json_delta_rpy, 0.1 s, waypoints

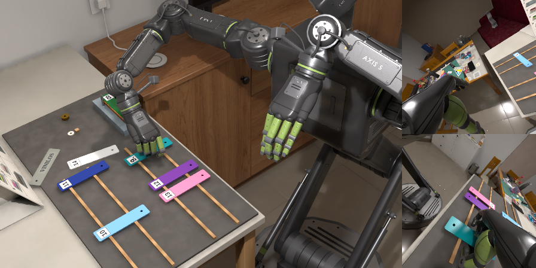R 339 -385 852, -1 -1 -100, 19 98 -1, 30, tips 16 16 107, 16 78 107, 6 43 74, -10 40 66, -21 39 60. L 365 91 1190, 0 0 -100, -100 0 0, 96, tips 15 12 123, 21 -106 124, 4 -106 125, -13 -107 122, -28 -104 102. Base. Camera 1082 577 1945, -53 -54 -65, -67 74 -6

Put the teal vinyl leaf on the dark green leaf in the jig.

{"right": {"position": {"x": -0.3, "y": 0.2, "z": -0.4}, "rotation": {"roll": 0.2, "pitch": -0.5, "yaw": 0.6}, "grip": 0.32, "thumb": {"thumb_x": 0.7, "thumb_y": -0.7, "thumb_z": -0.4}, "index": {"index_x": 0.0, "index_y": 0.8, "index_z": -0.1}, "middle": {"middle_x": 0.0, "middle_y": 0.2, "middle_z": -0.4}, "ring": {"ring_x": -0.1, "ring_y": 0.1, "ring_z": -1.3}, "little": {"little_x": -0.2, "little_y": -0.1, "little_z": -1.4}}, "left": {"position": {"x": 0.1, "y": -0.1, "z": 0.0}, "rotation": {"roll": -0.1, "pitch": 0.0, "yaw": 0.0}}, "base": {"forward": 0.2, "left": 0.1, "turn_left": 0.0}}
